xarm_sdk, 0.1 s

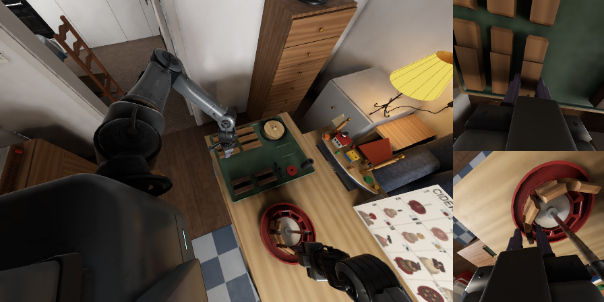R 413 -122 151, 0 0 -100, 31 95 0, 30. L 299 419 31, 0 0 -100, 2 -100 0, 33. Base. Camera 180 59 826, 14 42 -90, 95 -32 0
right.set_servo_cartesian([413.4, -121.9, 151.4, 179.9, 0.0, 162.1])
right.set_gripper_position(272)
left.set_servo_cartesian([298.6, 419.4, 30.8, -179.7, 0.2, 1.3])
left.set_gripper_position(298)
base.move(0.0, 0.0, 0.0)

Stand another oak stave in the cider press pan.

right.set_servo_cartesian([414.3, -122.2, 192.4, 179.9, 0.0, 162.1])
left.set_servo_cartesian([302.3, 412.8, 66.8, -179.8, -1.4, 0.3])
left.set_gripper_position(0)
base.move(0.0, 0.1, 0.0)
